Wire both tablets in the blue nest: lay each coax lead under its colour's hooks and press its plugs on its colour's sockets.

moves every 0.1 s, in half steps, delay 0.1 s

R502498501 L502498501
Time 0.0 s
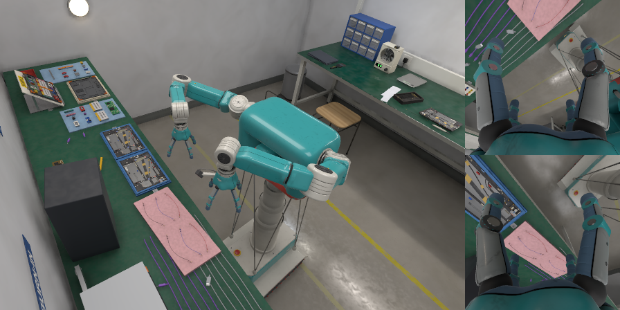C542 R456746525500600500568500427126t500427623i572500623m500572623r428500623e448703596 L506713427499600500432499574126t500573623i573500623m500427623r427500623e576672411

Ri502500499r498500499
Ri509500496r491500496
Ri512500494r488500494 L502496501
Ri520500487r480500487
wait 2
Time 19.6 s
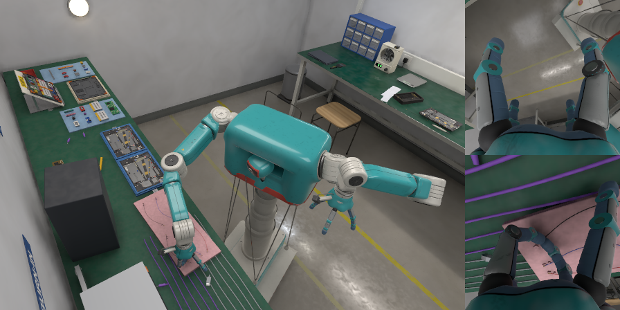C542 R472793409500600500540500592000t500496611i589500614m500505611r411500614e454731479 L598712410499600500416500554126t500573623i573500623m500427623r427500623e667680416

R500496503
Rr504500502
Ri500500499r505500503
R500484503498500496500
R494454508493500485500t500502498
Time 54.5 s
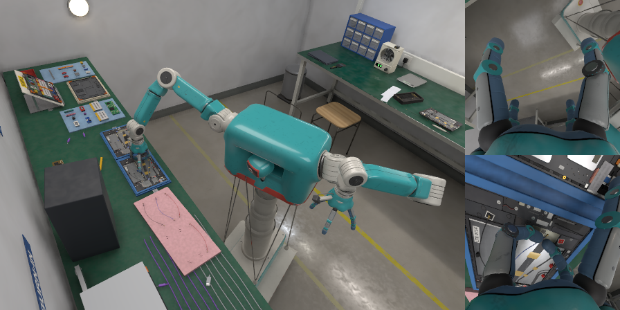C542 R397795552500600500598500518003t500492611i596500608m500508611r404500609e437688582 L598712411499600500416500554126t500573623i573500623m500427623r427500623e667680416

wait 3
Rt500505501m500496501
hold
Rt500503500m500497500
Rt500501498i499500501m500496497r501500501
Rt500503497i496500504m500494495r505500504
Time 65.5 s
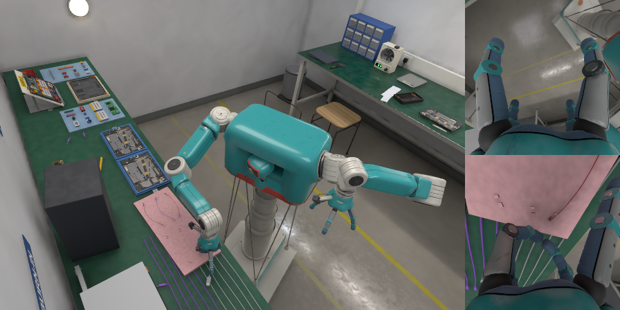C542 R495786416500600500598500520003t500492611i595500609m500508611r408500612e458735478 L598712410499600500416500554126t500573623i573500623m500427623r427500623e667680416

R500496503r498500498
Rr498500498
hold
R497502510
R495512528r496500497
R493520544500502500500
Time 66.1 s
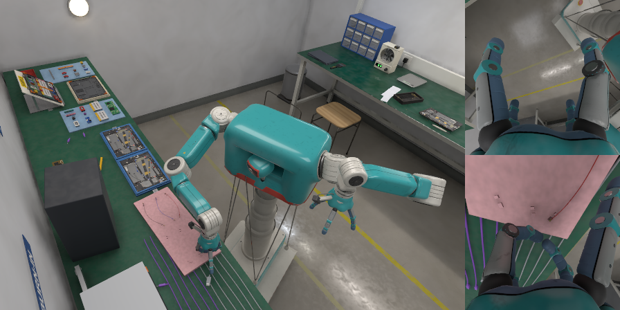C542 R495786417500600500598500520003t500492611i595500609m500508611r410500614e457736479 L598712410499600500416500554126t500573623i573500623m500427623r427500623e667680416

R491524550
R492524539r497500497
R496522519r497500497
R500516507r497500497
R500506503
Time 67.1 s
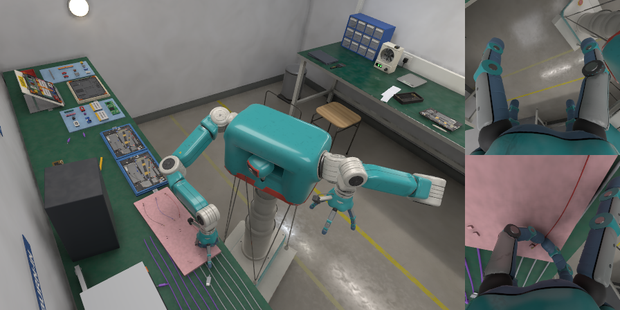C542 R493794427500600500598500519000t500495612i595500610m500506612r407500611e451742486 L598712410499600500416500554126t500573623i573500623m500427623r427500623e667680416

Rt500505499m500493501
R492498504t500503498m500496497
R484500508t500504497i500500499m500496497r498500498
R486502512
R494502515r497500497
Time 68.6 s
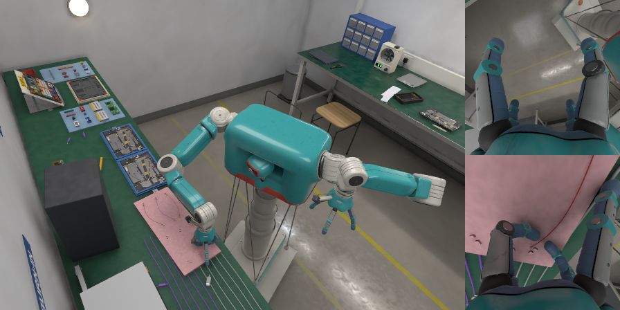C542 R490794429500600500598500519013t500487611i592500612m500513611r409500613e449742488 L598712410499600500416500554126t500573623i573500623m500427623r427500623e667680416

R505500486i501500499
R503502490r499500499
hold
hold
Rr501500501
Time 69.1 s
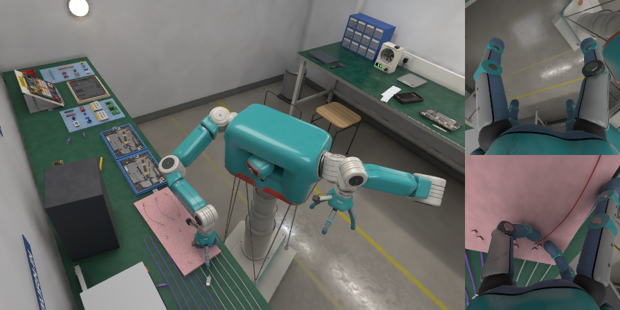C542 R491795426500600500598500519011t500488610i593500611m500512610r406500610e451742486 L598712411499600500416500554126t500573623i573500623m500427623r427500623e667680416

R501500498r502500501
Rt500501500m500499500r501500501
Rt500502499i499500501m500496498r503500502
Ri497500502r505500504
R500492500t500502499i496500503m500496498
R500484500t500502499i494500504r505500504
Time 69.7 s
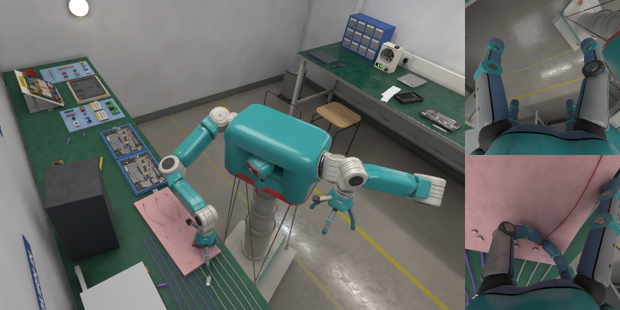C542 R491795426500600500598500519006t500490609i593500611m500509609r410500614e451742486 L598712410499600500416500554126t500573623i573500623m500427623r427500623e667680416

R500484500i495500504r505500503
Rt500502500i494500504m500499500r503500502
Rt500498502i499500501m500503503r498500498
Rt500502502i509500493m500499503r489500491
Rt500503502
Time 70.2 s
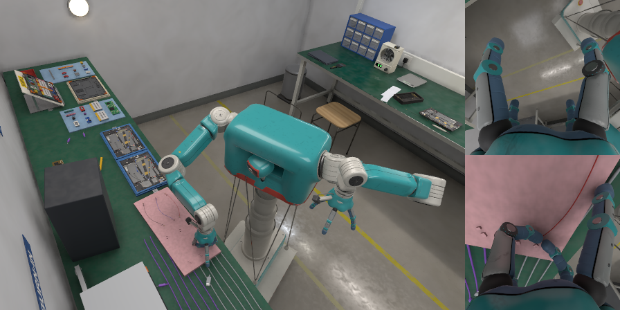C542 R491793426500600500598500519004t500491610i587500616m500508609r413500616e451741486 L598712410499600500416500554126t500573623i573500623m500427623r427500623e667680416

Rt500504501m500496501
Rt500495500m500505500
hold
Rm500506500
hold
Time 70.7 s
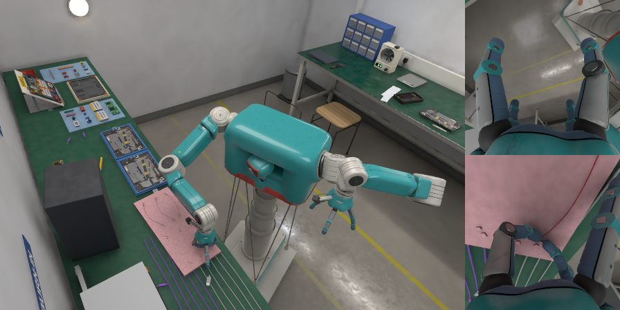C542 R491793426500600500598500519009t500489611i596500609m500510611r404500608e450741486 L598712410499600500416500554126t500573623i573500623m500427623r427500623e667680416

R502500501
R500508503
R502512504
hold
R502502501
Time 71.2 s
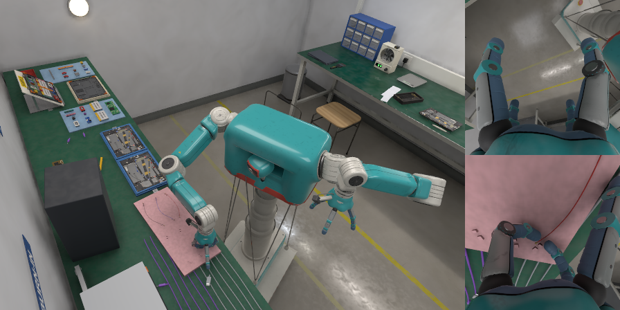C542 R491795426500600500598500519011t500488611i596500609m500512610r404500608e451742486 L598712411499600500416500554126t500573623i573500623m500427623r427500623e667680416

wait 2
R502498501500508500500t500500501m500501501
R502496501500516500500
R502498501500520500500t500499501
R500502503500518500500
R500502503500512500500
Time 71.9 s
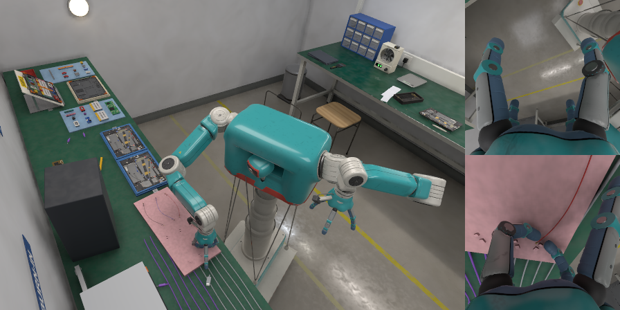C542 R491794426500600500600500507012t500488611i596500609m500512611r404500608e451742486 L598712410499600500416500554126t500573623i573500623m500427623r427500623e667680416

hold
hold
Rt500503501m500497501
Rt500504501m500496501
Rt500505500m500495500
Rt500505500m500495500
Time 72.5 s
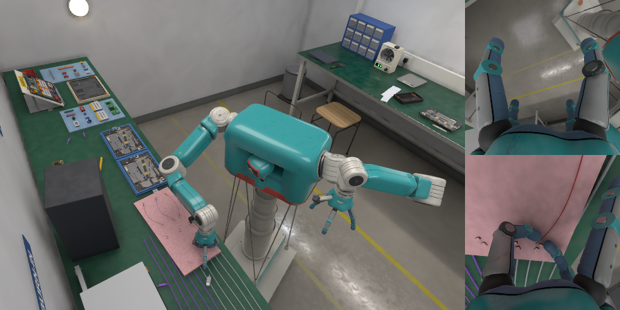C542 R491794426500600500600500504007t500490611i596500609m500510611r404500608e451742487 L598712411499600500416500554126t500573623i573500623m500427623r427500623e667680416

Rt500505500m500495500
Rt500505500m500495500
Rt500501499m500499499
Rt500503498i499500501m500495497r501500501
R499500502i496500504m500494496r503500503
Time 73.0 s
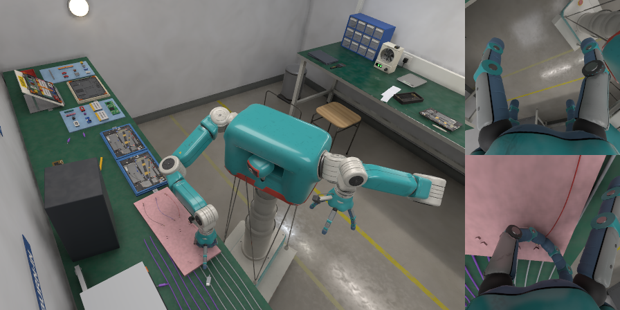C542 R491794426500600500600500504000t500496611i596500609m500506611r404500608e451742487 L598712411499600500416500554126t500573623i573500623m500427623r427500623e667680416

R499492502i494500505m500495497r505500504
R499484502t500503498i494500505r505500504
Ri495500504r505500504
Ri496500503r505500504
R502496501r506500504
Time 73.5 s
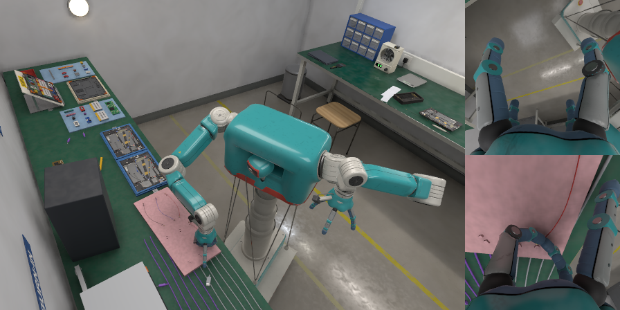C542 R491793426500600500600500504000t500496611i590500614m500506611r409500613e451742486 L598712410499600500416500554126t500573623i573500623m500427623r427500623e667680416

hold
Ri499500501r506500504
hold
R498480503493500500500r505500503
R493448510478500499500i500500499
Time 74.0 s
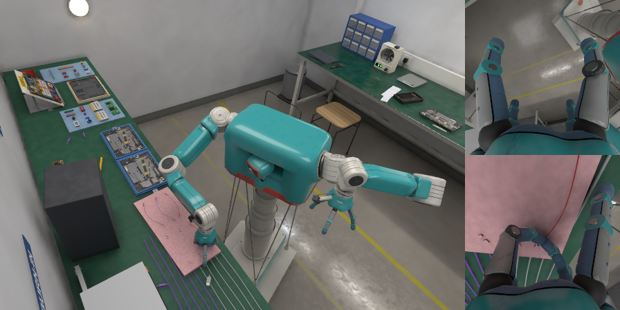C542 R491792426500600500600500504000t500496611i587500616m500506611r417500618e451742486 L598712410499600500416500554126t500573623i573500623m500427623r427500623e667680416

R482412529468500500500i501500499m500496497r501500500
R467386553465500497500t500502498r499500499
R463378559472498497500i503500498r498500499
R471390551i504500497r498500499
R475416546497498500500r498500499
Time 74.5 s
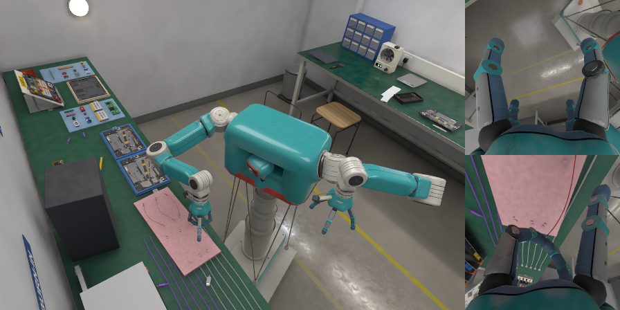C542 R484766436501597474600500504000t500496611i585500617m500506611r418500619e436734499 L597712411499600500416500554126t500573623i573500623m500427623r427500623e667680416

R465454556500496500500
R448482573500494500500
R432494592500494500500
R424496603503494500500
R421498608503492500500
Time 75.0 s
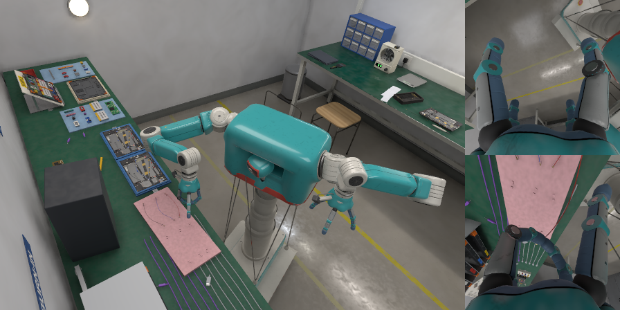C542 R470758456502596474600500508000t500496611i586500617m500506611r417500618e425728518 L598712410499600500416500554126t500573623i573500623m500427623r427500623e667680416

R421498608500492500500
R421498611500492500500i504500497m500496498r498500499
R427498603500492500500
R438496584502494501500
R447496571502496501500
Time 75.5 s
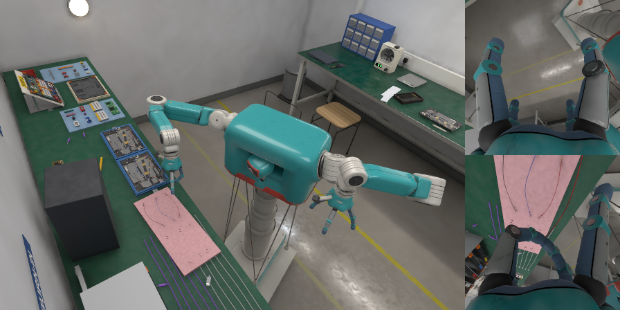C542 R448758486504596474599500516000t500496611i587500616m500505611r415500617e425711568 L598712411499600500416500554126t500573623i573500623m500427623r427500623e667680416

R452498564502496501500
R458498559500494500500e573336542
R462498554e576348515
R460496550499498502500e566394508
R458496551
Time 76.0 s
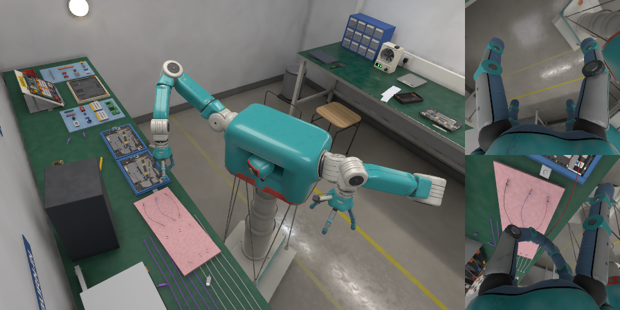C542 R438758500506597475598499519000t500496611i587500616m500505611r415500617e439680579 L598712410499600500416500554126t500573623i573500623m500427623r427500623e667679416

R445496571502494501500
R431496593502492501500
R428498601500492500500
R432498596500492500500
R441500583
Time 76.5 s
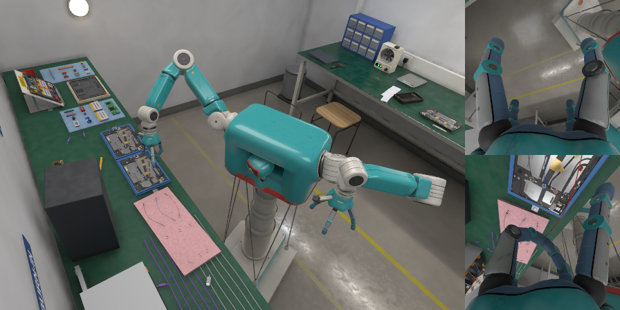C542 R422758521507596474597500524000t500496611i587500616m500505611r415500617e453667584 L598712411499600500416500554126t500573623i573500623m500427623r427500623e667680416

R449500572502494501500
R459504557
R469512544500496500500
R479524529
R487534518502498501500
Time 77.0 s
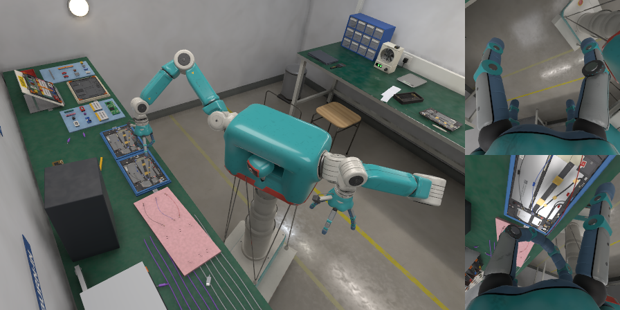C542 R409761538508596475596500528000t500496611i588500616m500505611r415500617e454669588 L598712411499600500416500554126t500573623i573500623m500427623r427500623e667680416

R498538499
R506538477
R519544467
R530554465
R535558468502500501500
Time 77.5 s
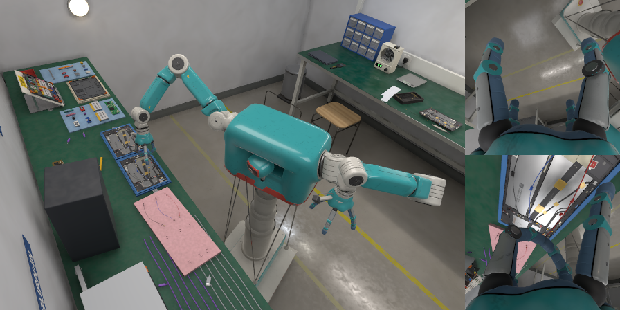C542 R411772533507597475596500529000t500496611i588500616m500505611r415500617e449673586 L598712411499600500416500554126t500573623i573500623m500427623r427500623e667680416

R534556473503500502500
R530554475515500503500
R525550476525500506500
R517542480529500508500
R509532487527502510500
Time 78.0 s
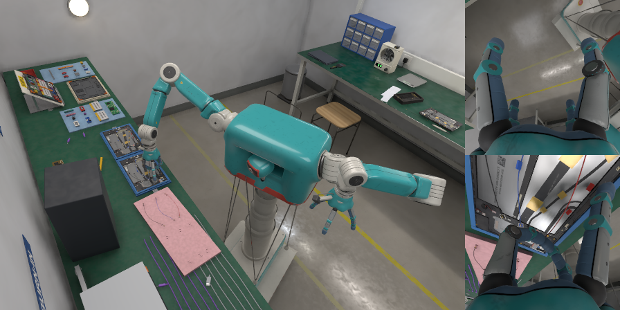C542 R419787526505599489596499529000t500496611i588500616m500505611r415500617e439682582 L598712410499600500416500554126t500573623i573500623m500427623r427500623e667680416

R505518493519502508500
hold
R499498502502500501500
hold
R500498500
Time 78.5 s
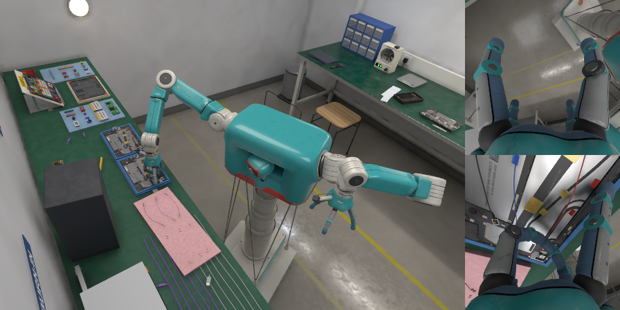C542 R420791526500600500596500528000t500496611i588500615m500505611r415500617e434692581 L598712411499600500416500554126t500573623i573500623m500427623r427500623e667680416

hold
R502502501
R502510501
R500514503
R500512503
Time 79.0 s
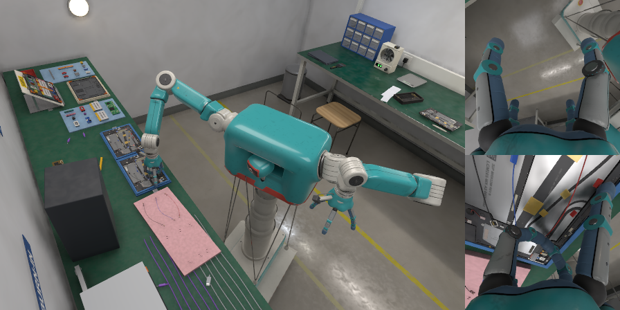C542 R420792525500600500596500529000t500496611i588500615m500505611r415500617e434693580 L598712411499600500416500554126t500573623i573500623m500427623r427500623e667680416

hold
hold
R500502500
hold
hold
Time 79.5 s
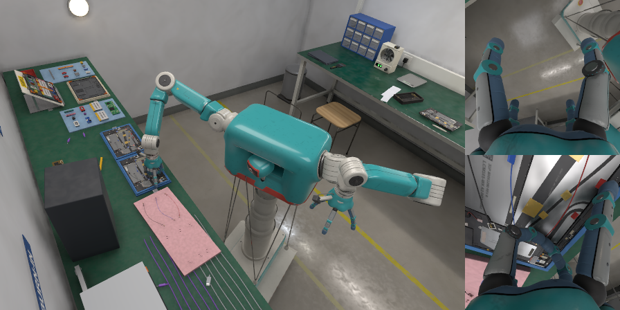C542 R420793526500600500596500528000t500495611i590500614m500505611r414500616e433694580 L598712411499600500416500554126t500573623i573500623m500427623r427500623e667680416

R502496501
R502492501
R503498500
R503504500
R502504501
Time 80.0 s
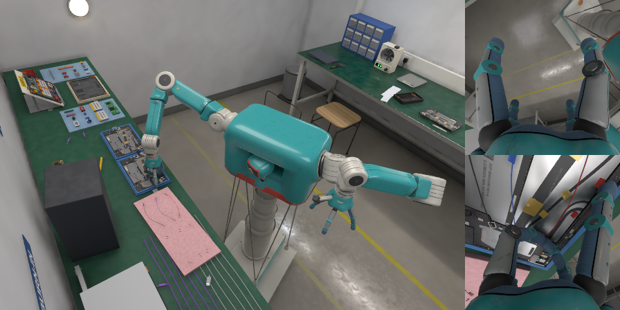C542 R420793525500600500596500528000t500495611i589500615m500505611r415500617e434693580 L598712411499600500416500554126t500573623i573500623m500427623r427500623e667680416

hold
hold
Rt500501499i501500499m500498498
R500498500t500500501i501500500m500499500
Rt500498500m500502500
R500496500t500497500m500503500
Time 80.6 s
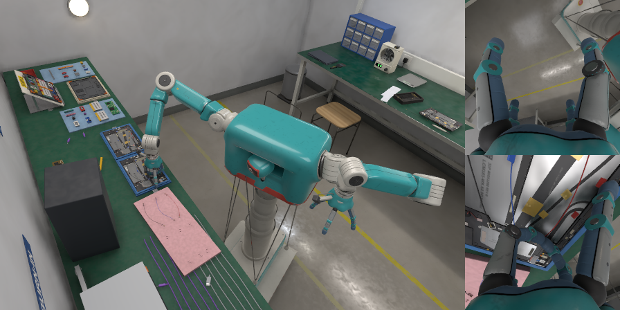C542 R420793525500600500596500528000t500495611i590500614m500505611r415500617e433694580 L598712411499600500416500554126t500573623i573500623m500427623r427500623e667680416

R502484501t500496500i499500501m500505500
R499472504500498500500t500494500i499500501m500507500r497500498
R488466514500488500500i504500497r493500495
R472466529500476500500t500501500i505500496m500499500r492500494
R451478556500458500500r493500494
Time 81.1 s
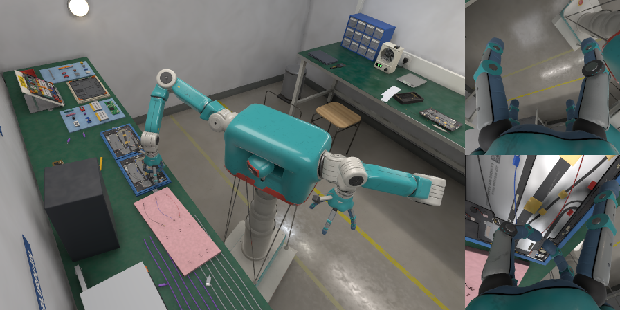C542 R419789527500600500595500532010t500489611i591500613m500511611r412500615e435689581 L598712410499600500416500554126t500573623i573500623m500427623r427500623e667680416

R432492579500442500500i503500497r495500496
R423498588500434500500i502500498
R425498584502434501500i502500498
R442496567502446501500i503500497r499500499
R462496547500462500500
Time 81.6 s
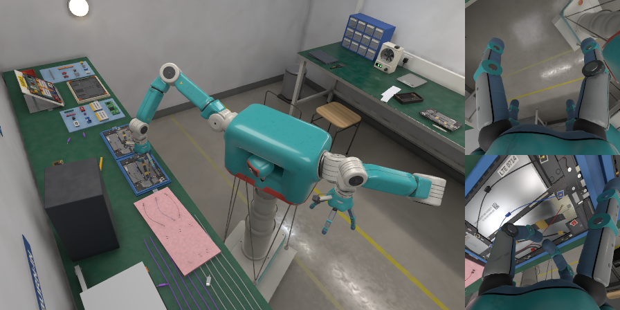C542 R402786546500600500568500574004t500491611i594500611m500509611r404500609e440682582 L598712411499600500416500554126t500573623i573500623m500427623r427500623e667680416

R481498523500480500500
R494498508i502500498
hold
hold
R501512496500490500500i502500498
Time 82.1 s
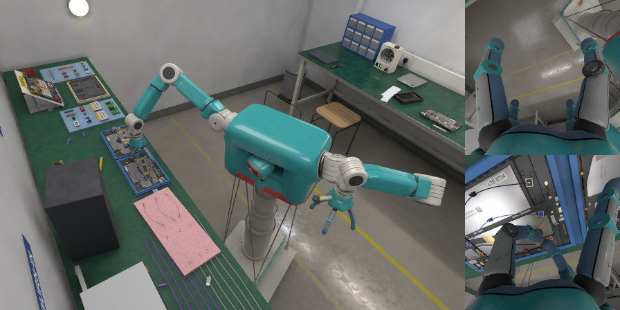C542 R397786552500600500554500584004t500491611i593500611m500508611r404500608e440682582 L598712410499600500416500554126t500573623i573500623m500427623r427500623e667680416

R501526491500482500500
R503530492500484500500i502500498
R502526494500488500500i502500498
R502520497500492500500
R501516498i504500496
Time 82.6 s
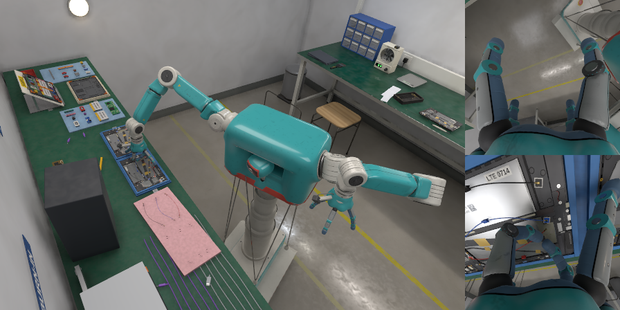C542 R397792551500600500544500590004t500491611i592500612m500508611r404500608e437687582 L598712411499600500416500554126t500573623i573500623m500427623r427500623e667680416

R500508500
Ri504500496
Ri504500496
hold
hold
R500502500i504500496
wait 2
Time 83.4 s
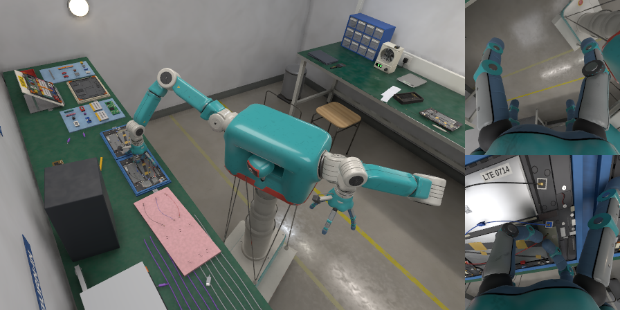C542 R397795550500600500543500590004t500492611i595500610m500508611r403500608e436689582 L598712411499600500416500554126t500573623i573500623m500427623r427500623e667680416

Rt500504500i502500498m500496500
Ri501500499
Rt500504501m500496501
Rt500501499m500498499r501500501
Rt500503498i499500501m500495497r504500503
Rt500503497i496500503m500495496r505500504
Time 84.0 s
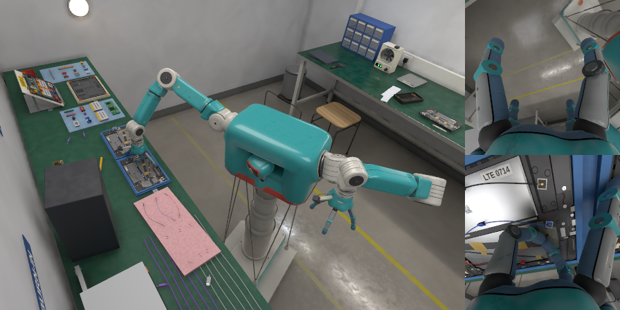C542 R397794550500600500543500590000t500495611i595500610m500505611r403500608e436689582 L598712411499600500416500554126t500573623i573500623m500427623r427500623e667680416

Ri494500505r505500504
Rr505500504
hold
R500496503
R500492503i493500505r505500504
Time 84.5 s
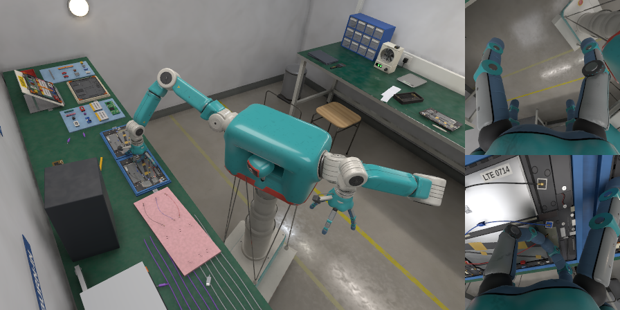C542 R397794550500600500543500590000t500495611i594500610m500505611r405500609e436689582 L598712411499600500416500554126t500573623i573500623m500427623r427500623e667680416

R500488500
R501486498i495500504r505500504
Ri494500504r505500504
R500494500i494500504r506500504
Ri497500502r506500504
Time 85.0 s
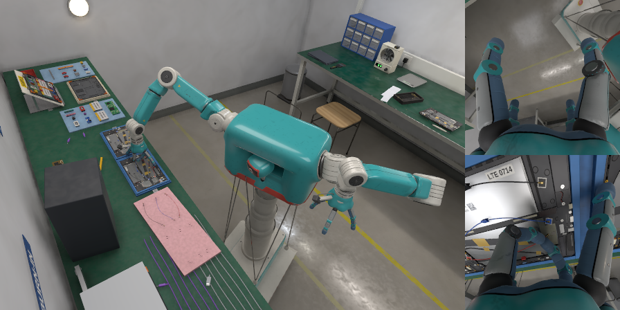C542 R397792550500600500543500590000t500495611i586500616m500505611r412500615e437687582 L598712411499600500416500554126t500573623i573500623m500427623r427500623e667680416

Ri497500502r506500503
R500498503499502502500t500503498r505500503
R507498507493510507500i499500501
R515500513486520512500m500496497r501500501
R520500517481528513500i502500499
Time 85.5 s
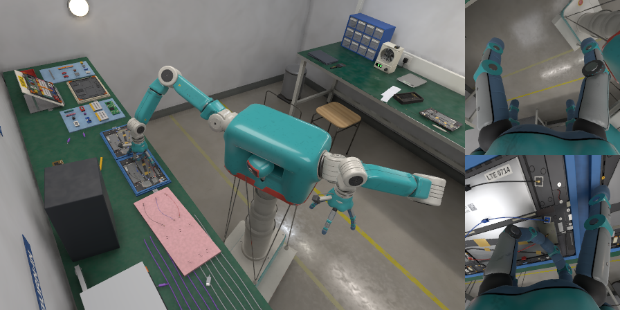C542 R398792551496600496547505588000t500495611i584500618m500505611r418500619e438685582 L598712410499600500416500554126t500573623i573500623m500427623r427500623e667680416

R522504518480530515500i504500497r499500500
R520504517481528513500t500502498i504500497r498500499
R522506513483522510500i504500497
R520506510491514506500r497500498
R517506507500504500500t500502499
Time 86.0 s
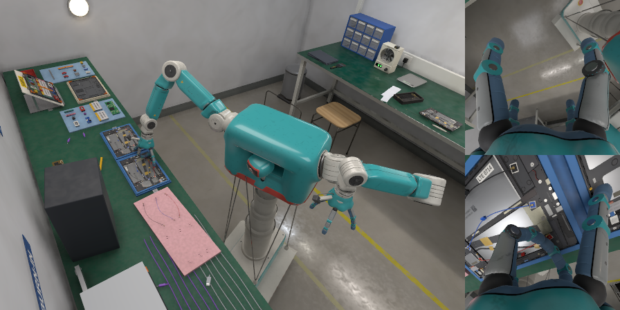C542 R402792555483597481565525571000t500495611i586500617m500505611r420500620e443678583 L598712411499600500416500554126t500573623i573500623m500427623r427500623e667680416

R512510504511500491500m500497498r494500497
R505510503519500487500
R500506503514500490500
hold
hold
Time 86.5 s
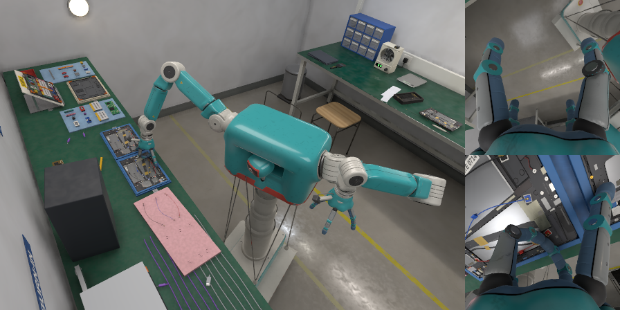C542 R404793555491599488568515572000t500495611i588500615m500505611r416500618e442679582 L598712411499600500416500554126t500573623i573500623m500427623r427500623e667680416

Rr499500499
hold
Ri502500498r499500499
R502500501t500499499i503500498m500501499r496500497
R500498500t500494500i510500492m500505500r493500495
Rt500493500i507500494m500507500r489500492
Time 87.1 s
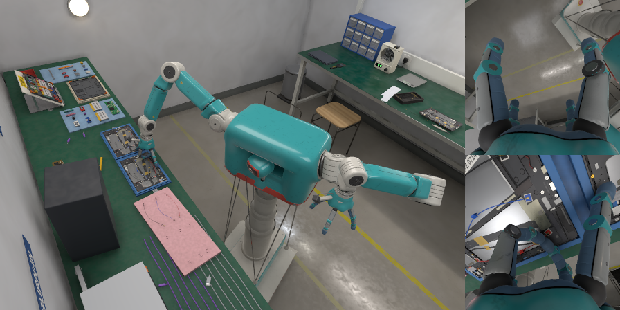C542 R404793555491599489568514572000t500494611i589500615m500506611r414500616e442678582 L598712411499600500416500554126t500573623i573500623m500427623r427500623e667680416

R497492500i506500495m500506501
R496482499t500489500m500512501
R489476495t500482500m500519500r498500498
R481484489t500482501m500518501
R475492487499500502500
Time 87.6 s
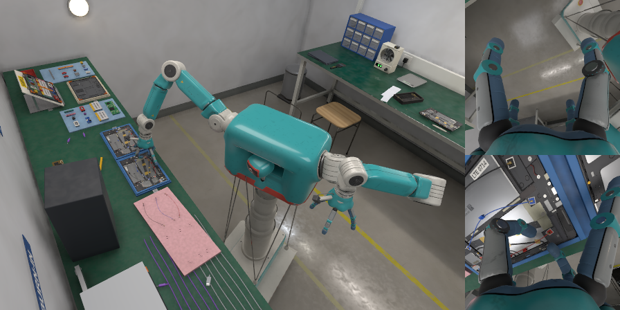C542 R401790554490599490568514572039t500473612i596500609m500525611r404500609e442677582 L598712411499600500416500554126t500573623i573500623m500427623r427500623e667680416

R473496486
R478496489499500502500
R489498495
Rm500501500
R500498500
